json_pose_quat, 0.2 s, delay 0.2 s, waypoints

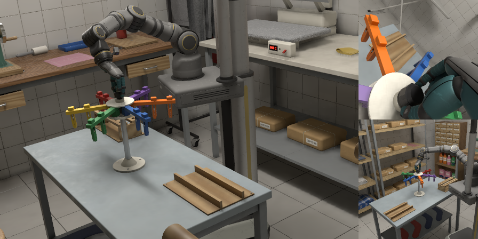R 434 385 279, 0 -1 -100, -32 95 -1, 20, tips 12 16 105, 12 61 105, 5 36 62. Base. Camera 685 2015 775, -25 -90 -35, -95 30 -9
{"arm": {"position": [0.434, 0.385, 0.279], "rotation": [0.002, -0.163, 0.987, -0.003], "gripper": 0.020, "thumb": [0.012, 0.016, 0.105], "index": [0.012, 0.061, 0.105], "middle": [0.005, 0.036, 0.062]}, "base": [0.000, 0.000, 0.000]}

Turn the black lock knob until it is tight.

{"arm": {"rotation": [0.000, 0.241, 0.970, -0.006], "gripper": 0.003, "thumb": [0.015, 0.036, 0.100], "index": [0.015, 0.041, 0.100], "middle": [0.006, 0.036, 0.056]}}
